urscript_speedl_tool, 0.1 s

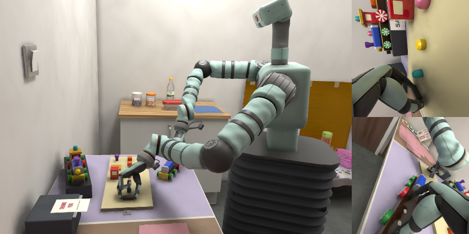R 35 478 1061, 0 100 0, -38 0 -93, 58, tips 13 -11 103, 13 82 105, 6 36 62. L -130 491 770, 6 71 -71, 99 3 12, 19, tips 13 -17 105, 13 -59 105, 5 -38 54. Base. Camera 517, 1 27 96, 100 -5 0

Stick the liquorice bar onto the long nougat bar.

speedl(in_tool([0.000, 0.000, 0.000, 0.00, 0.00, 0.00]), a=5) # right
rq_move(85) # right
set_thumb([0.000, 0.000, 0.000]) # right
set_index([0.000, 0.000, 0.000]) # right
set_middle([0.000, 0.000, 0.000]) # right
speedl(in_tool([-0.024, -0.011, -0.015, -0.02, 0.12, 0.02]), a=5) # left
rq_move(243) # left
set_thumb([0.000, 0.000, 0.000]) # left
set_index([0.000, 0.000, 0.000]) # left
set_middle([0.000, 0.000, 0.000]) # left
set_base([0.000, 0.000, 0.00])
